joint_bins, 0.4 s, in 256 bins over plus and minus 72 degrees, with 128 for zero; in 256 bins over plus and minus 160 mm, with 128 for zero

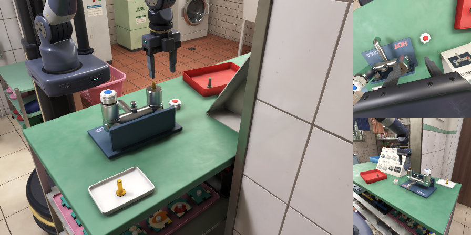R joints -16 42 64 1 74 19, 577 151 177, 0 1 -100, 6 100 1, 66. Torso joints 525. Base. Camera 1280 -358 552, -66 53 -54, 63 78 1

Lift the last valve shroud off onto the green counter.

136 129 124 128 132 120 153 128 128 128 128
